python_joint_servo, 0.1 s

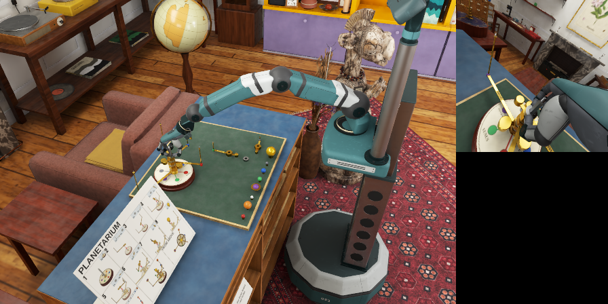R joints -25 59 57 25 20, 747 347 134, -3 21 -98, 99 16 0, 10, tips 18 29 107, 18 63 109, 6 45 63. Torso joints 668. Base. Camera 32 1404 1241, 29 -69 -66, -93 -36 -4
arm.servo_j([-0.434, 1.031, 1.001, 0.435, 0.341])
arm.gripper.move(0.010)
arm.move_thumb(0.018, 0.029, 0.107)
arm.move_index(0.018, 0.063, 0.109)
arm.move_middle(0.006, 0.045, 0.063)
torso.move(0.668)
base.move(0.000, 0.000, 0.000)

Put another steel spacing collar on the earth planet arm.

arm.servo_j([-0.434, 1.029, 1.000, 0.438, 0.341])
arm.gripper.move(0.007)
arm.move_thumb(0.018, 0.030, 0.106)
arm.move_index(0.018, 0.061, 0.108)
